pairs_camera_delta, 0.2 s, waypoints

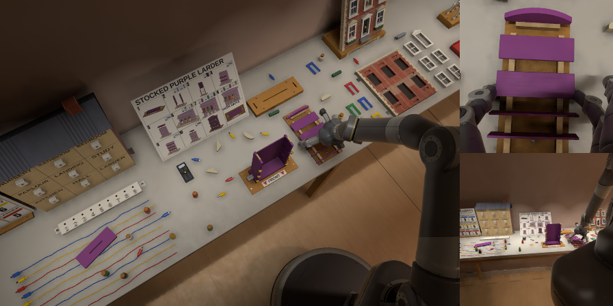R 363 -74 1407, -21 1 98, 86 -48 19, 121, tips 0 -75 176, 30 107 170, 0 69 178, -30 107 170. Base. Camera 1300, 0 -39 -92

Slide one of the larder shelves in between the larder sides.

position x=+0 y=-5 z=-16 rotation rx=+0.1 ry=+0.0 rz=+0.0 grip=-15 thumb thumb_x=+0 thumb_y=+15 thumb_z=+1 index index_x=+0 index_y=-8 index_z=+5 middle middle_x=+0 middle_y=-23 middle_z=+1 ring ring_x=+0 ring_y=-8 ring_z=+5 | base forward=+0 left=+0 turn_left=+0.0
